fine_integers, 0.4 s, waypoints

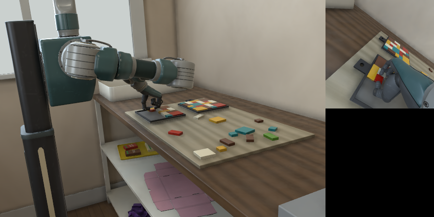R 414 202 27, 0 11 -99, 100 4 0, 11, tips 18 28 107, 18 63 109, 7 45 63, -10 43 56, -22 41 51. Base. Camera -97 -1101 400, 38 89 -25, 91 -41 -7
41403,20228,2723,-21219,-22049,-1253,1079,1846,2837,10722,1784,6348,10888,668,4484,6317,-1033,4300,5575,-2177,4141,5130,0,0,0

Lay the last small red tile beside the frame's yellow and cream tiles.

41401,20229,2734,-21225,-22049,-1256,1221,1849,2686,10724,1736,6501,10896,669,4440,6321,-1009,4250,5569,-2134,4137,5135,-14,-19,1
